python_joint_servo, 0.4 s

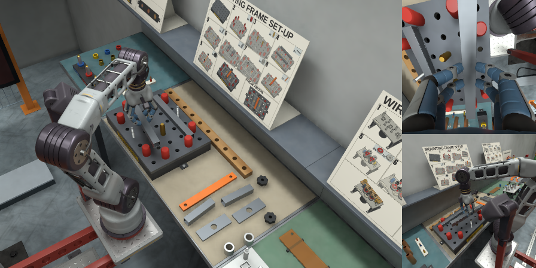R joints -33 -25 121 0 84 -138, 515 127 151, 1 0 -100, -99 15 -1, 18, tips 18 -16 146, 18 18 146, -18 18 146, -18 -16 146. Torso joints 178. Base. Camera 86 -825 1161, 40 55 -73, 81 -59 0
arm.servo_j([-0.580, -0.444, 2.104, -0.006, 1.473, -2.409])
arm.gripper.move(0.018)
arm.move_thumb(0.018, -0.016, 0.146)
arm.move_index(0.018, 0.018, 0.146)
arm.move_middle(-0.018, 0.018, 0.146)
arm.move_ring(-0.018, -0.016, 0.146)
torso.move(0.178)
base.move(0.000, 0.000, 0.000)

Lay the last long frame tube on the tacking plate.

arm.servo_j([-0.650, -0.425, 2.153, 0.001, 1.408, -2.465])
arm.gripper.move(0.003)
arm.move_thumb(0.018, 0.014, 0.128)
arm.move_index(0.018, -0.024, 0.120)
arm.move_middle(-0.018, -0.025, 0.119)
arm.move_ring(-0.018, 0.024, 0.119)
